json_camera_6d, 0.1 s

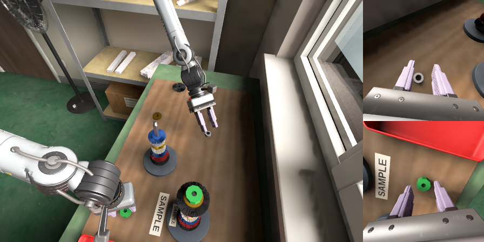R -169 253 513, -2 64 77, -97 18 -17, 45. L 108 22 694, 33 94 6, -89 33 -31, 39. Base. Camera 615, 2 -64 -77
{"right": {"position": [-0.169, 0.253, 0.513], "rotation": [0.243, 0.752, -0.613, -0.970, 0.175, -0.170], "gripper": 0.045}, "left": {"position": [0.108, 0.022, 0.694], "rotation": [0.307, -0.048, -0.950, -0.892, 0.334, -0.305], "gripper": 0.039}, "base": [0.000, 0.000, 0.000]}

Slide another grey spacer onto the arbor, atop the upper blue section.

{"right": {"position": [-0.169, 0.253, 0.514], "rotation": [0.243, 0.752, -0.612, -0.970, 0.175, -0.170], "gripper": 0.045}, "left": {"position": [0.113, 0.027, 0.703], "rotation": [0.311, -0.047, -0.949, -0.887, 0.345, -0.308], "gripper": 0.039}, "base": [0.000, 0.000, 0.000]}
